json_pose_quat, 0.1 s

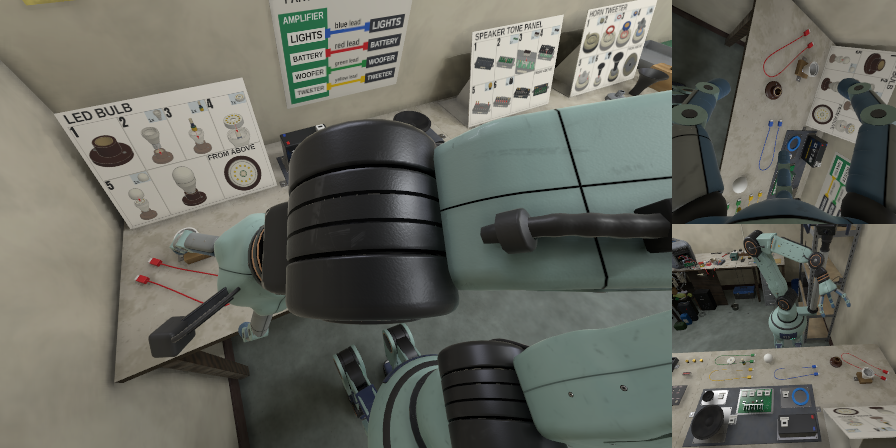R 218 243 288, 46 39 -80, 89 -20 41, 129, tips 0 -73 147, 63 36 147, -63 36 147. Base. Head -23 56. Camera 49 183 587, 52 -22 -83, -39 -92 0
{"arm": {"position": [0.218, 0.243, 0.288], "rotation": [0.008, 0.707, 0.631, 0.319], "gripper": 0.129, "thumb": [0.000, -0.073, 0.147], "index": [0.063, 0.036, 0.147], "middle": [-0.063, 0.036, 0.147]}, "base": [0.000, 0.000, 0.000], "head": [-0.401, 0.971]}

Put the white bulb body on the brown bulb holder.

{"arm": {"position": [0.245, 0.257, 0.274], "rotation": [0.056, 0.659, 0.703, 0.262], "gripper": 0.113, "thumb": [0.000, -0.065, 0.146], "index": [0.054, 0.031, 0.147], "middle": [-0.054, 0.031, 0.147]}, "head": [-0.400, 0.971]}
